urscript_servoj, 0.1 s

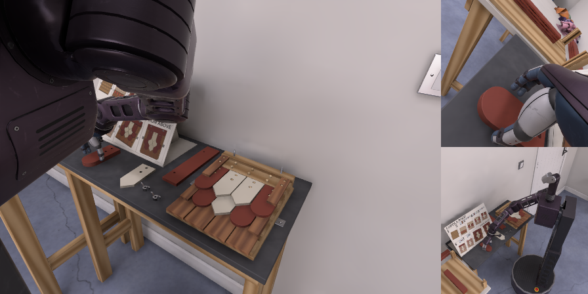R joints 58 -8 -94 55 62 -36 1, 463 221 27, 0 0 -100, 38 93 0, 62, tips 12 2 105, 20 77 105, 5 76 105, -8 33 56, -18 33 50. Torso joints 767. Base. Camera -153 -272 475, 86 11 -50, 16 -98 6
servoj([1.0065, -0.1318, -1.6454, 0.9682, 1.0844, -0.6260, 0.0144])
rq_move(60)
set_thumb([0.012, 0.002, 0.105])
set_index([0.020, 0.077, 0.105])
set_middle([0.005, 0.076, 0.105])
set_ring([-0.008, 0.033, 0.056])
set_little([-0.018, 0.033, 0.050])
set_torso([0.767])
set_base([0.000, 0.000, 0.0000])

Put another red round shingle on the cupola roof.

servoj([0.9937, -0.1412, -1.6462, 0.9400, 1.0912, -0.6115, -0.0077])
rq_move(59)
set_middle([0.005, 0.077, 0.105])
set_little([-0.018, 0.032, 0.050])
set_base([0.000, 0.000, 0.0001])
